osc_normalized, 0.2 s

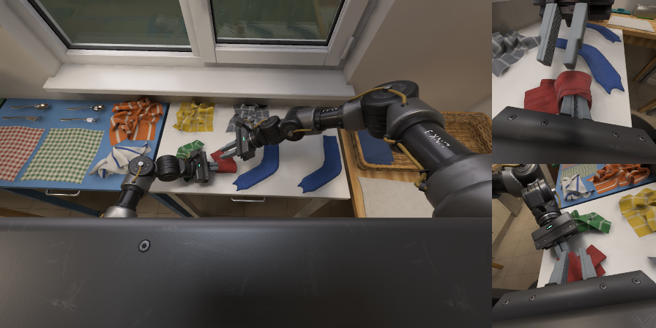R 473 83 885, -10 83 -55, 99 6 -9, 22. L 448 88 822, 25 -86 -44, -97 -20 -15, 3. Base. Head 0 64. Camera 112 0 1539, 44 0 -90, 0 -100 0

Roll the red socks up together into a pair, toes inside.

[-0.118, -0.023, 0.015, -0.114, -0.099, 0.111, 0.61, 0.000, 0.000, 0.000, 0.000, 0.000, 0.000, 0.92, 0.000, 0.000, 0.000, 0.000, 0.000]
